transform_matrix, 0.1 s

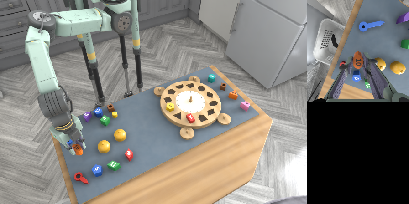R 690 -374 90, 0 0 -100, -44 90 0, 26. Base. Camera 1205 -324 838, -58 31 -75, 47 88 0
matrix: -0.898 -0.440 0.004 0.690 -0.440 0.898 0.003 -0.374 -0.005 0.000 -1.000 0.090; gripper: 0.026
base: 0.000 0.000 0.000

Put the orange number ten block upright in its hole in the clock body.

matrix: -0.694 -0.720 0.003 0.693 -0.720 0.694 0.004 -0.325 -0.005 0.001 -1.000 0.111; gripper: 0.017
